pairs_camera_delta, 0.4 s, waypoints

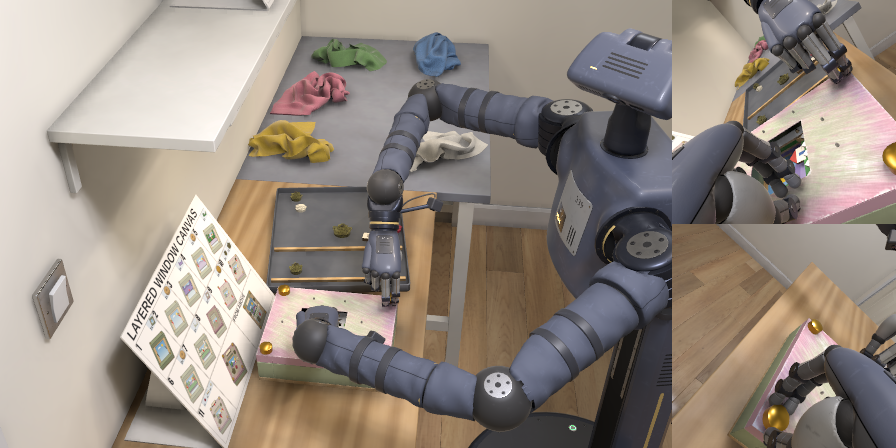R 110 145 1638, 1 81 59, -6 58 -81, 18, tips 15 30 124, 24 62 126, 6 63 126, -10 42 56, -22 42 51. L -15 233 1523, 2 63 78, -2 78 -63, 3, tips 15 -38 124, 24 -56 125, 6 -56 125, -10 -40 67, -22 -39 60. Base. Camera 1165, -2 -81 -59

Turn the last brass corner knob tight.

R: position x=-2 y=+1 z=+0 rotation rx=+0.4 ry=+21.9 rz=+15.9 grip=-14 thumb thumb_x=+1 thumb_y=+11 thumb_z=-2 index index_x=-2 index_y=-7 index_z=-2 middle middle_x=+0 middle_y=-5 middle_z=-2 ring ring_x=+0 ring_y=+0 ring_z=+0 little little_x=+0 little_y=-1 little_z=+1 | L: position x=+0 y=+13 z=+7 rotation rx=-0.3 ry=+0.3 rz=-0.4 grip=+19 thumb thumb_x=-1 thumb_y=+18 thumb_z=+3 index index_x=+0 index_y=+0 index_z=+0 middle middle_x=+0 middle_y=+0 middle_z=+0 ring ring_x=+0 ring_y=+0 ring_z=+0 little little_x=+0 little_y=+0 little_z=+0 | base forward=+0 left=+0 turn_left=+0.0
